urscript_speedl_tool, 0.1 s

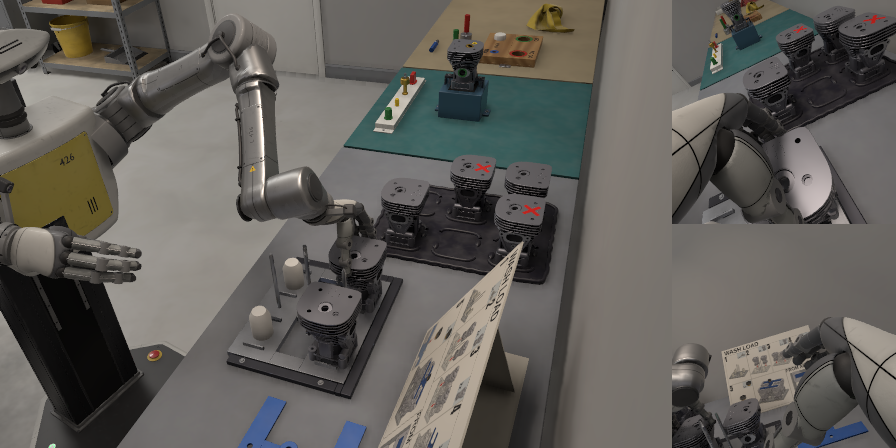R -374 574 733, 77 49 39, 59 -33 -74, 104, tips 9 -10 133, 25 112 135, 7 113 135, -11 113 131. L -2 749 916, 22 97 -10, -37 -1 -93, 93, tips 9 6 134, 25 -102 136, 6 -103 136, -11 -103 132. Base. Camera 885, -4 59 80, 100 6 0

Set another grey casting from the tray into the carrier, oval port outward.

speedl(in_tool([0.000, 0.000, 0.000, 0.00, 0.00, 0.00]), a=5) # right
rq_move(0) # right
set_thumb([0.000, 0.000, 0.000]) # right
set_index([0.000, 0.000, 0.000]) # right
set_middle([0.000, 0.000, 0.000]) # right
set_ring([0.000, 0.000, 0.000]) # right
speedl(in_tool([0.007, 0.001, -0.012, 0.00, 0.00, 0.00]), a=5) # left
rq_move(22) # left
set_thumb([0.000, 0.000, 0.000]) # left
set_index([0.000, 0.000, 0.000]) # left
set_middle([0.000, 0.000, 0.000]) # left
set_ring([0.000, 0.000, 0.000]) # left
set_base([0.000, 0.000, 0.00])
